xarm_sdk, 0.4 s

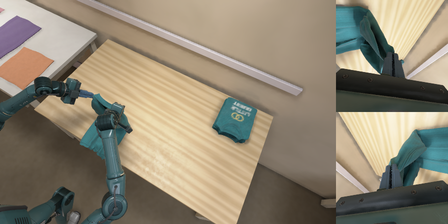R 683 -87 1023, 55 28 -78, -82 -1 -58, 3. L 683 93 1033, 54 -41 -74, 81 1 59, 3. Base. Camera 414 -474 1844, 42 20 -89, 49 -87 3
right.set_servo_cartesian([683.1, -86.7, 1023.2, -143.6, 13.0, -79.8])
right.set_gripper_position(24)
left.set_servo_cartesian([682.9, 93.0, 1032.6, 141.4, 19.6, 75.8])
left.set_gripper_position(22)
base.move(0.0, 0.0, 0.0)

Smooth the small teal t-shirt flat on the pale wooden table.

right.set_servo_cartesian([683.1, -86.7, 1023.1, -143.7, 13.0, -79.8])
right.set_gripper_position(13)
left.set_servo_cartesian([682.9, 92.9, 1032.6, 141.4, 19.6, 75.8])
left.set_gripper_position(2)
base.move(-0.1, 0.0, 0.0)
